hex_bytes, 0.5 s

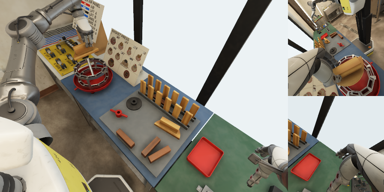R 377 477 112, 0 100 0, 71 0 70, 104, tips 9 -10 133, 25 112 135, 7 113 135, -11 113 131. L -353 477 821, -13 99 5, -70 -13 70, 23, tips 15 -31 134, 25 -69 135, 6 -70 135, -11 -46 60. Base. Camera 782, 3 77 64, 100 -3 0

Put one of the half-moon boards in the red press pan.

8058017FF8008008000008008008008008008008008008008008008007958F2BEA81C83A6DDEC2800800800800800800800800800800800800800800800
